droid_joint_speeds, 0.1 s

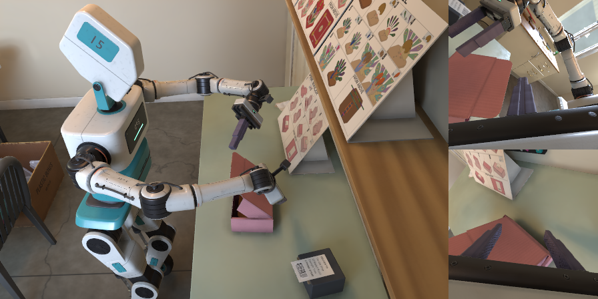R joints 97 29 -101 57 -45 61 -14, 645 -83 170, 15 66 -73, 55 -67 -49, 96. L joints 80 32 -65 72 -41 79 -4, 492 2 281, -29 -88 -37, -51 -19 84, 0. Torso joints 370. Base. Camera 671 -1124 1171, -15 77 -62, 99 14 -6

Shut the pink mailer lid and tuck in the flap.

[-0.44, -0.59, 0.32, -0.81, 0.29, 0.46, -0.70, 0.25, -0.08, -0.54, 0.05, -0.83, 0.19, 0.46, -0.48, 1.00, 0.000, 0.000, 0.000, 0.00]
